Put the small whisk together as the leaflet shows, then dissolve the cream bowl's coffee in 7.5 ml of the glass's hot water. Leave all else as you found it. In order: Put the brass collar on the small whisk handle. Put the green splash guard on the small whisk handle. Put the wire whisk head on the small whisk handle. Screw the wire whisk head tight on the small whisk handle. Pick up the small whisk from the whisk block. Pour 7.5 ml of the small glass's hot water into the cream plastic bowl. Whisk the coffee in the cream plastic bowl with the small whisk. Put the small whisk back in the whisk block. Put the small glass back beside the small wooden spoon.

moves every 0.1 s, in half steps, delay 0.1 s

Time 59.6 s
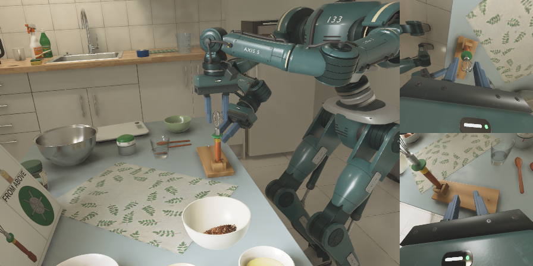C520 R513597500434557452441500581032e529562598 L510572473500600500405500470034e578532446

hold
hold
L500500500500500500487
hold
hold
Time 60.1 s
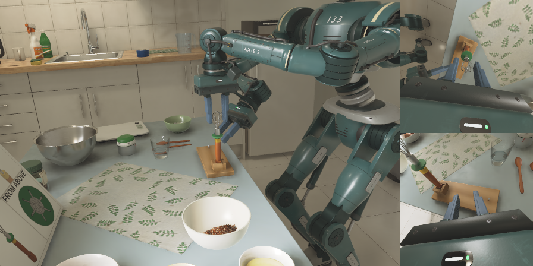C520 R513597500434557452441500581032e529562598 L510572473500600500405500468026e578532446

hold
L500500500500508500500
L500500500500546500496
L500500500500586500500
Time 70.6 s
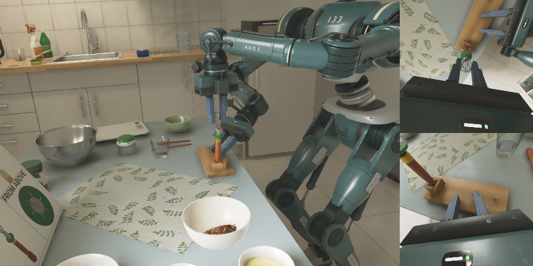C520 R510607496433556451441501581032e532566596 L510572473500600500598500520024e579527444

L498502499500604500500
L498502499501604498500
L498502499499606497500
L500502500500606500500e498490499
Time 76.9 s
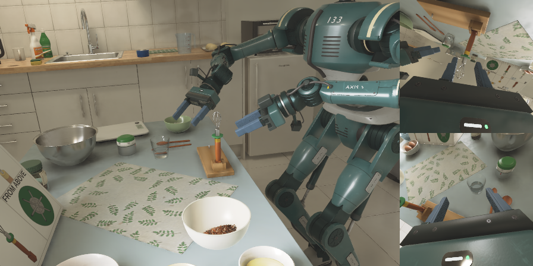C520 R483584511440557445432500574087e524546616 L523579470410541516487511401040e634547420

R467496502500494500500 L502530501489508541500
R461494500500492500500 L496542502490506532500
R456494501500492500500 L489554502494502523500
R464496502500494500500 L479556505497500512500
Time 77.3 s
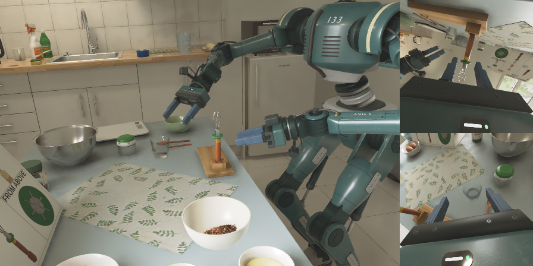C520 R475583511443558442428500570087e523543616 L522588471404519518481501402040e641564428

R483498500 L473546504
R493500500 L479528503499500502500
L489514502
hold
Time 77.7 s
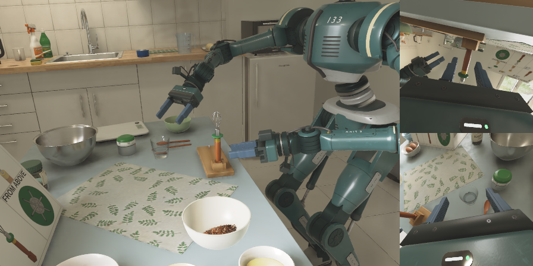C520 R472583511444558441428500569087e523542616 L518595471403517518482500402040e639572433

hold
hold
L477504501500500500491
L455506506
L448506506
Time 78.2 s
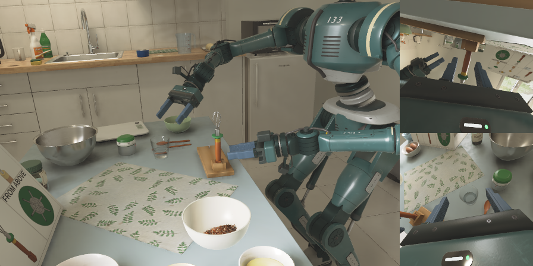C520 R472583511443558441428500569087e523542616 L514596472403517518482500402032e634573435

L453506505
L472504503
hold
L500500500
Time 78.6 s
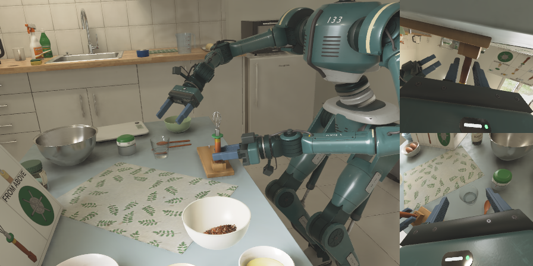C520 R472583511444558441428500569087e523542616 L506597473403517518482500402031e628574436

L500500500500498500469
hold
L500500500500500500500
hold
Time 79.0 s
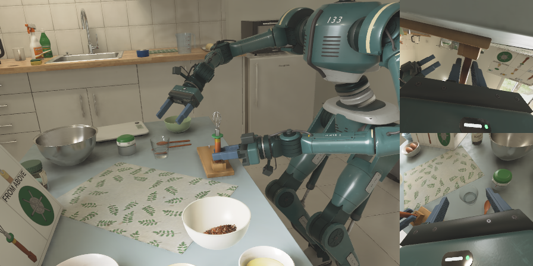C520 R472583511444558441428500569087e523542616 L506597473403517517482500402017e628574436

hold
hold
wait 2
L500474500
L502452497
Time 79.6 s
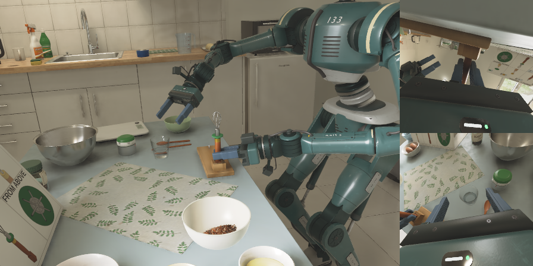C520 R472583511444558441428500569087e523542616 L506595473403517517482500402016e628572435

L509452487
L518464476
L531478461
L540490448
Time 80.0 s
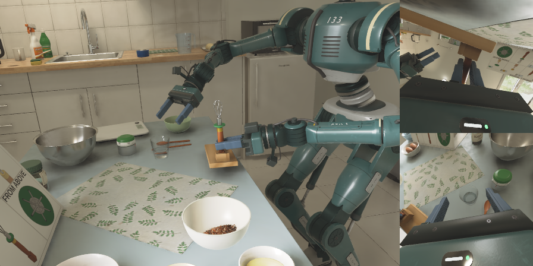C520 R472583511444558441428500569087e523542616 L510587467403518517482500402016e632564428

L544496443
L544496443
L542496449
L537496453
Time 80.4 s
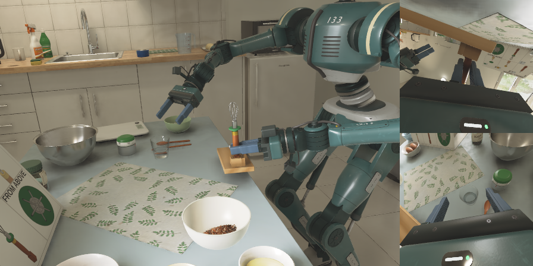C520 R472583511444558441428500569087e523542616 L520586455403518518482500402016e645561427

L523496470
L510498485
L503498495
hold
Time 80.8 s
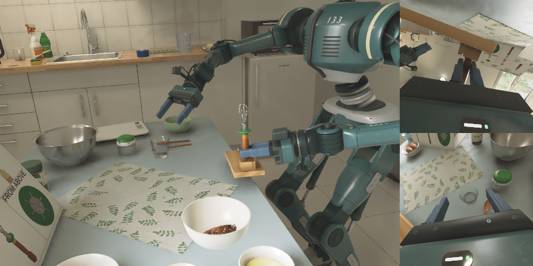C520 R472583511444558441428500569087e523542616 L524586450403517518482499402016e649561427

hold
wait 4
L501498503
hold
hold
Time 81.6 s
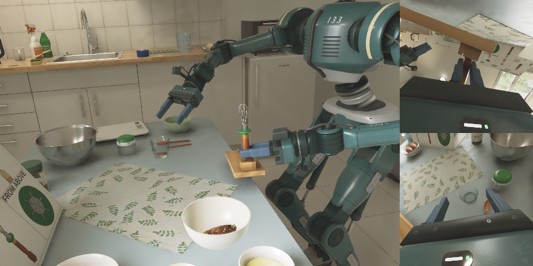C520 R472583511444558441428500569087e523542616 L524586451403517518482499402016e649561427

hold
R521500512500504500460 L485498519
R543500522500508500460 L470498537
R550502526500508500460 L464498546
R546502524500508500460 L465498544503500499500
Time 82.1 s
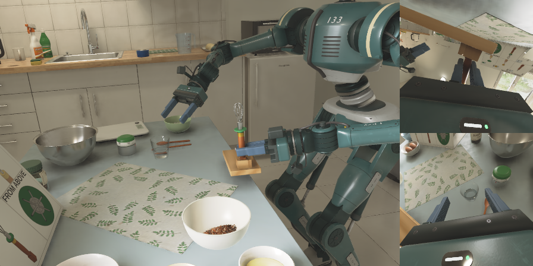C520 R478583514441558443430500572074e524544620 L519586456403517517482499402016e642561427

R546504517500510500463 L466498542
R548504511500510500500 L467498545
R547508503500508500500 L467500545
R542512495 L468500541
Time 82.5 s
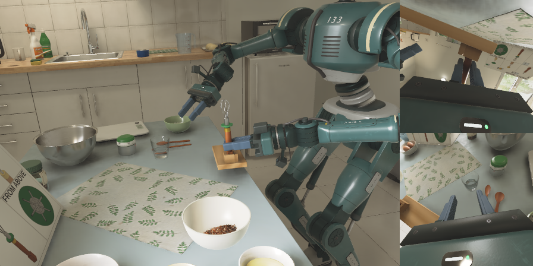C520 R489583518437557447435500576038e526547622 L512586466403517518482500402016e632563428

R543516486 L472504534
R542516480 L480512525502500501500
R543518476 L491520513
R542520470 L499524504
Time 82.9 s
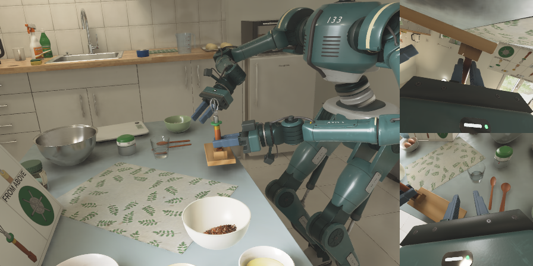C520 R498587514437557448436500577032e526552617 L506588473403517517482500402016e626567431

R540520469 L502522501
R540520469 L502518501
R542520470 L500518500
R542520470 L500520500
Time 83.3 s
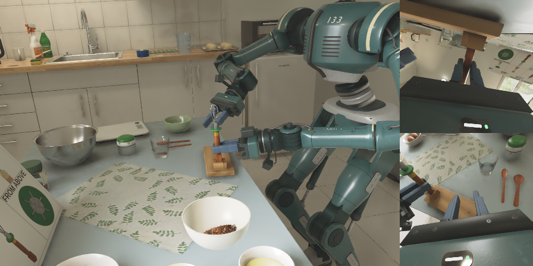C520 R507591507437557448436500577032e527557609 L506593473403517518482501402016e627571434

R538520473 L500518500
R532518474 L502518501
R521512483 L502510501
R510504492 L502504501498500499514
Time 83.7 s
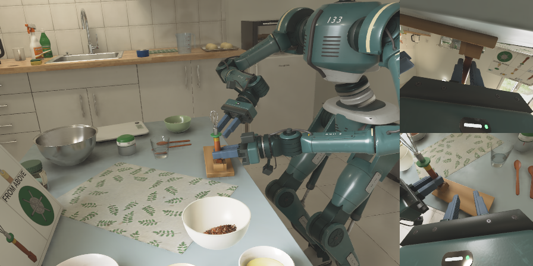C520 R515595502437557448436500577032e529561602 L506597473403517517482501402016e628574436

R504502498
L500500500
hold
hold
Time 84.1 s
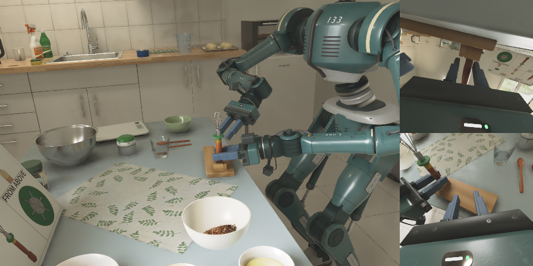C520 R516595501437557448436500577032e529561602 L506597473403517517482500402030e628573436

hold
hold
hold
hold
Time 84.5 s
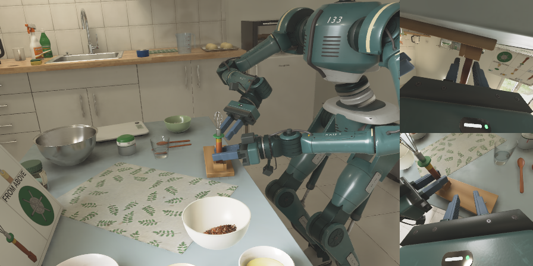C520 R516595501437557448436500577032e529561602 L506597473403517517482500402030e628573436

hold
R496514492 L504498498
R490526486 L507496497
R488532482
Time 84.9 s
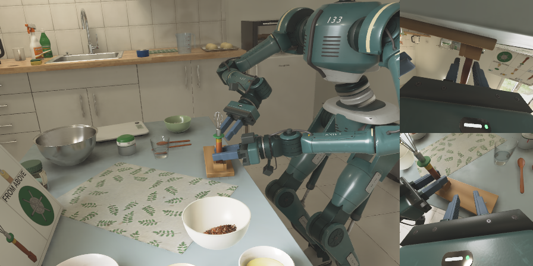C520 R515597500437557448436500577032e529562601 L507597473403517517482500402030e628573435

R487532484
R487532484 L500500500
R487530484 L500500500500500500470
R492524490
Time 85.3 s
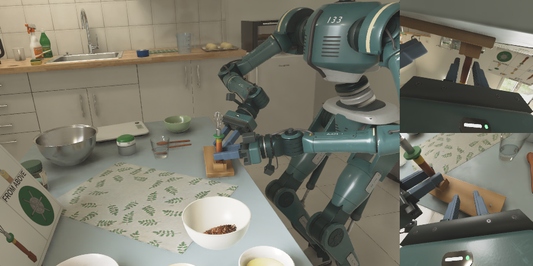C520 R512604496437557448436500577032e531564598 L507596473403517517482500402030e629573435

R499518497
hold
hold
hold
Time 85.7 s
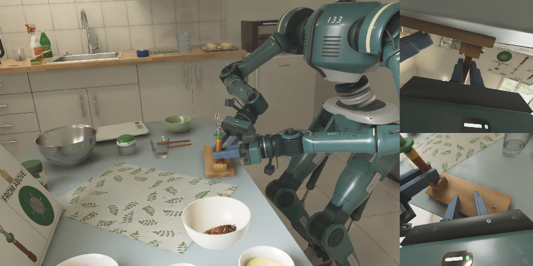C520 R512607495437557447436500577032e531565597 L507596473403517517482500402016e629573435

L500486500
L500474500
L500468500
L500468500
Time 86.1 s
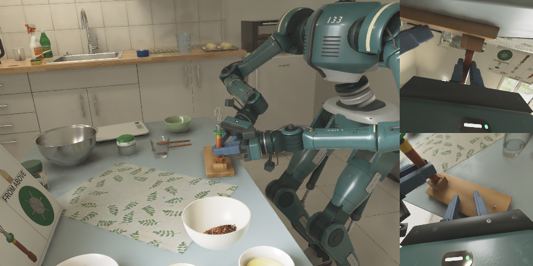C520 R512607495437557447436501577032e531565597 L507592473403517517482500402016e628569432

L500468500
L500470500
L500480500
L500490500
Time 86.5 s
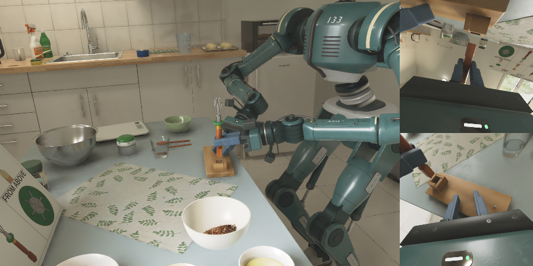C520 R512607495437557447436501577032e531565597 L507586473403518517482500402016e626564429

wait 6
L498500499
hold
hold
hold
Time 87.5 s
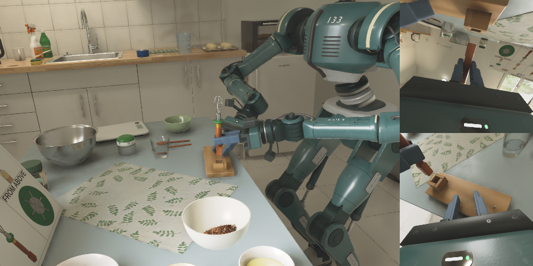C520 R512607495437557447436501577032e531565597 L507585472403517517482500402016e626564429

R514488515 L517500478
R525470527 L534502458
R511454529 L541500450
R485446533 L539500449
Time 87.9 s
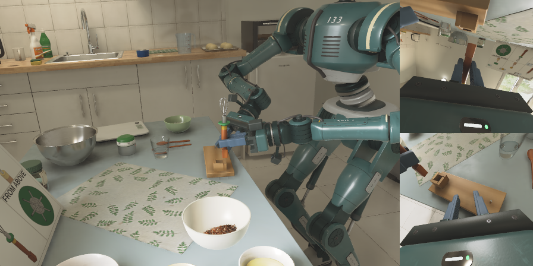C520 R515601500437557447436500577032e530563601 L513585465403518517482500402016e635562427

R459442532 L538500451
R440440532500500500540 L538500451
R430446528500500500540 L536500454
R428458524500498500540 L531500461
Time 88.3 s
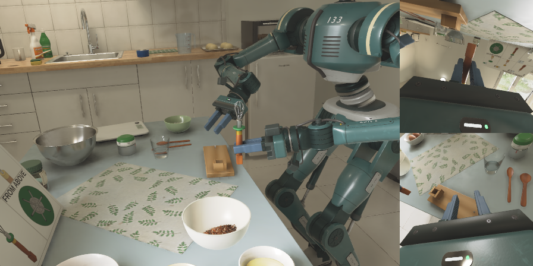C520 R503589507437557447436500577045e526554610 L522585454403517518482500402016e646560426

R426470517500494500540 L521502473
R424480512500492500533 L509502487
R423486510500490500500 L502500494
R422490508500490500500
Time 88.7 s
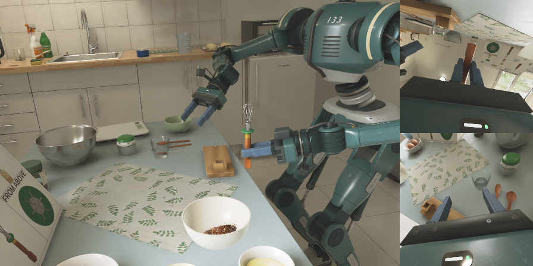C520 R486584510440558444431500573081e524547615 L525585450403517518482500402016e650560427

R427492508499492502500
R435494507499492502500
R459496504
R480498501500498500500
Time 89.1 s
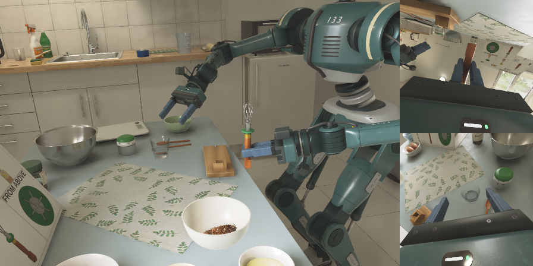C520 R473583511443557441428500569087e523543616 L525585450403517517482500402016e650560427

R493500500
hold
hold
R495530494500500500497 L492484509534494492500
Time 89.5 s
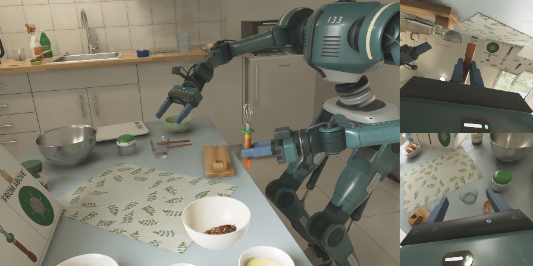C520 R472583511443557440427500569087e523542616 L525585450403517517482500402016e650560427

R489562488 L483470518567486483500
R486572485 L480464518577482480500
R484564484 L482464519577482480500e476474486
R484548484 L484464520577482480500
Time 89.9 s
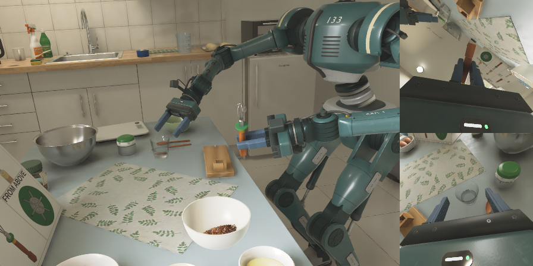C520 R469596508444557440427500569084e524549610 L521578454404521516498554416016e644553423

R484536484 L481466521576482481500
R484530484 L481466521576480481500
R486526485 L482466519576480481500
R491516492 L482468519574478483500
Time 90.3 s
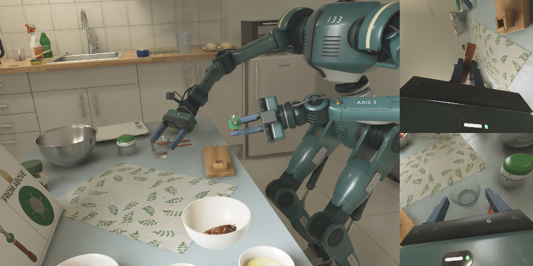C520 R465604504444557440427500568084e524552604 L517571459405526516518591462016e639552422

R496506495 L481470521574476483500
R498502499 L481472521576476481500
L481472521573476482500
R500500500 L479470524573474482500
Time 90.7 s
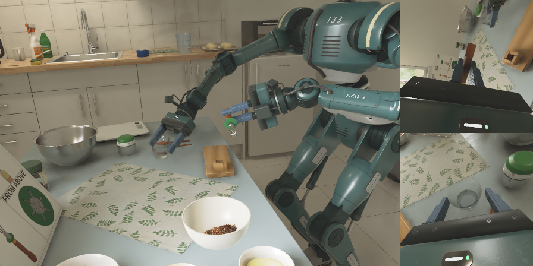C520 R465605504444557440427500569084e525552603 L513564463406530515533592521016e632557424

L474470528574474483500
L473474530573472484500
L473476530573472484500
L473478530572472483500
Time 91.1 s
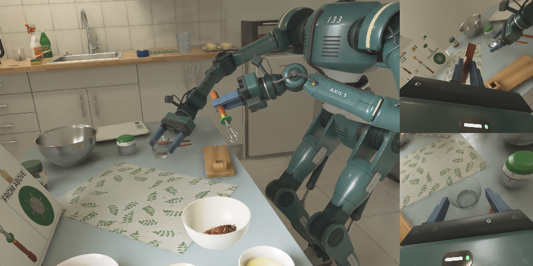C520 R465605504444557440427500569084e525552603 L507558470407534514533559574016e621567432

L473478530573470482500
L474480528569470484500
L476484525562472487500
L484490516540482491500
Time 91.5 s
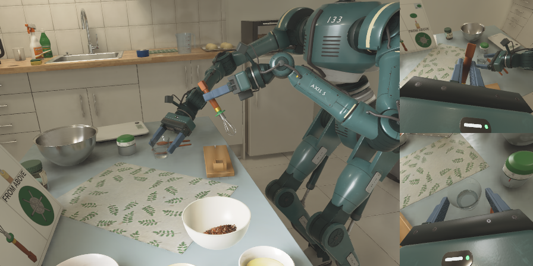C520 R465605504444557440427500569084e525552603 L501554476409538514518509598016e609574444

L493494507519492496500
hold
hold
R500500500500500500460 L500500500500500500500
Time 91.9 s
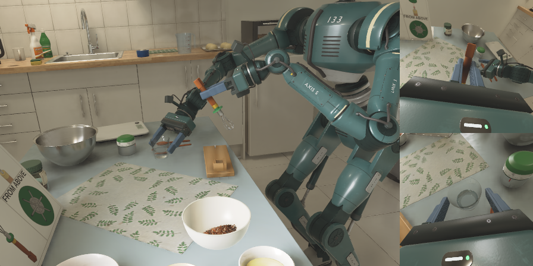C520 R465605504444557440427500569084e525552603 L500554477409539514515500599016e607575446

R500500500500500500460
R500500500500500500460
R500500500500500500460
R500500500500500500460
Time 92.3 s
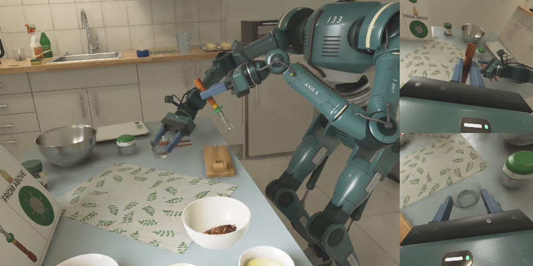C520 R465605504444557440427500569058e525552603 L500554477409539514515500599016e607575446

R500500500500500500460
R500500500500500500490
R500500500500500500490
R500500500500500500490
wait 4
R500474500
R500446500
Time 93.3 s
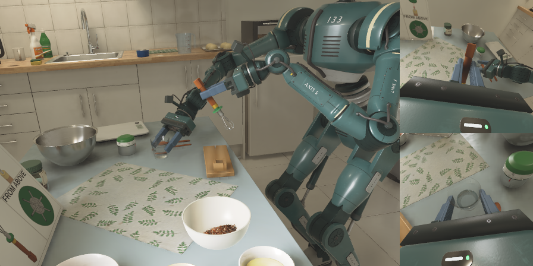C520 R465603504444557440427500569058e524551603 L500554477409539514515500599016e607575446

R503436499
R508442503
R519448503
R530458506
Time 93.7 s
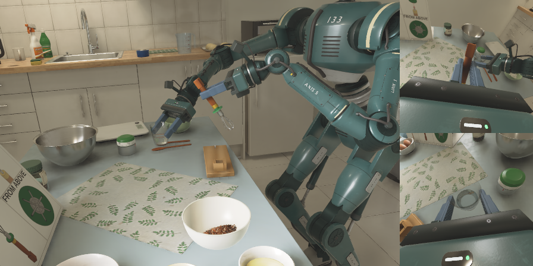C520 R467590504444557441427500569058e522545607 L500554477409539514515500599016e607575446

R543468508500502500500
R557478512
R569486513
R576490516500502500500
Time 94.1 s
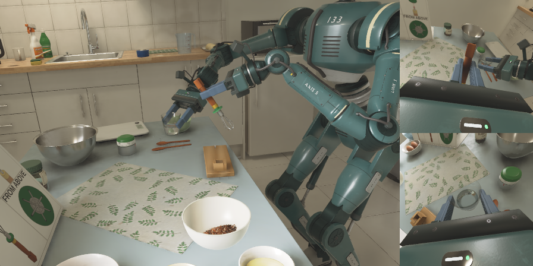C520 R479584507443557441428500569058e523544613 L500554477409539514515500599016e607575446

R576492516
R579494515500502500500
R575494514
R565494511
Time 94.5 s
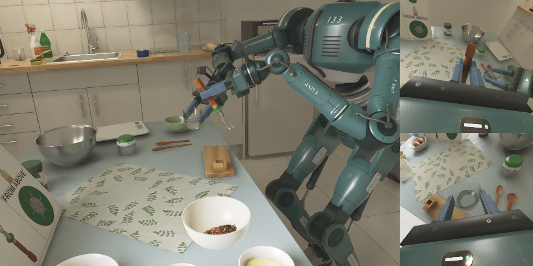C520 R496582510442557442429500571058e524547617 L500554477409539514515500599016e607575446

R543498508
R521500505500502500500
hold
hold
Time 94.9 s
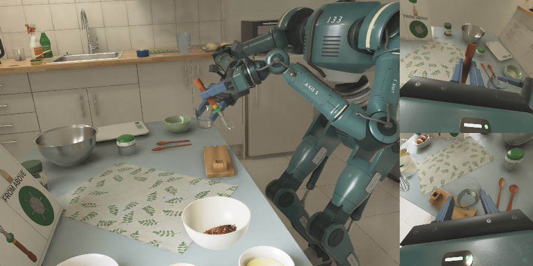C520 R502582511441557443430500571058e525548618 L500554477409539514515500599016e607575446

hold
hold
hold
hold
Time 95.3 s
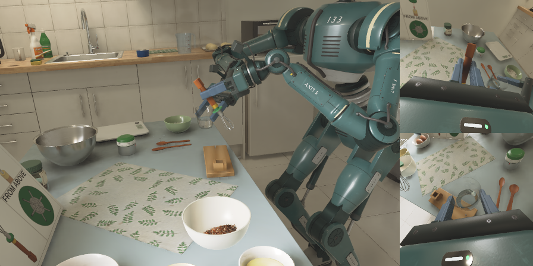C520 R502582511442557443430500571058e525548618 L500554477409539514515500599016e607575446

hold
B501502501
B503506502
B505510504
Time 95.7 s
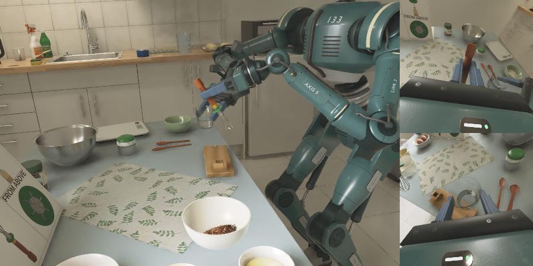C520 R502582510442557442430500571058e525548616 L500554476409539513514500599016e607575445

B508515507
B510519508
B512522510
B513526511
